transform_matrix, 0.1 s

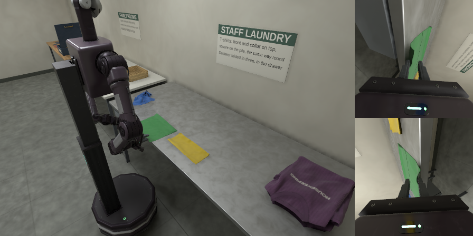R 232 -103 829, 86 35 -37, -39 0 -92, 22. L 238 110 830, 87 -34 -37, 39 0 92, 22. Base. Camera -227 -1152 1693, 48 69 -54, 81 -59 -4
right matrix: 0.319 -0.390 0.863 0.232 -0.938 -0.002 0.346 -0.103 -0.133 -0.921 -0.367 0.829; gripper: 0.022
left matrix: 0.309 0.392 0.866 0.238 0.942 -0.001 -0.336 0.110 -0.131 0.920 -0.370 0.830; gripper: 0.022
base: 0.000 0.000 0.000

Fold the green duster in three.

right matrix: 0.318 -0.402 0.859 0.236 -0.938 -0.004 0.346 -0.103 -0.136 -0.916 -0.378 0.829
left matrix: 0.308 0.406 0.860 0.242 0.941 0.002 -0.337 0.109 -0.139 0.914 -0.382 0.830
